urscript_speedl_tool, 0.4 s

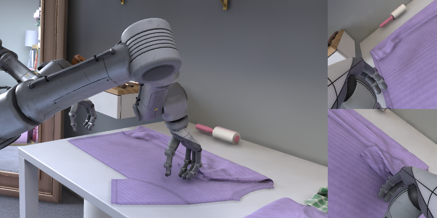R 62 468 1187, -23 96 -16, 79 28 55, 41, tips 14 22 134, 25 79 136, 7 79 136, -11 79 132. L -278 453 1550, 0 100 1, -77 1 -64, 36, tips 14 -24 134, 24 -77 135, 6 -77 135, -12 -77 131. Base. Camera 506, 1 23 97, 100 -6 0

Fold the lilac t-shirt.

speedl(in_tool([0.034, -0.134, -0.016, -0.31, 0.02, 0.22]), a=5) # right
rq_move(163) # right
set_thumb([-0.001, 0.002, 0.000]) # right
set_index([-0.001, 0.003, -0.001]) # right
set_middle([0.000, 0.001, 0.000]) # right
set_ring([0.000, 0.000, 0.000]) # right
speedl(in_tool([0.000, 0.001, -0.001, 0.00, 0.00, 0.00]), a=5) # left
rq_move(166) # left
set_thumb([0.000, 0.000, 0.000]) # left
set_index([0.000, 0.000, 0.000]) # left
set_middle([0.000, 0.000, 0.000]) # left
set_ring([0.000, 0.000, 0.000]) # left
set_base([0.000, 0.000, 0.000])
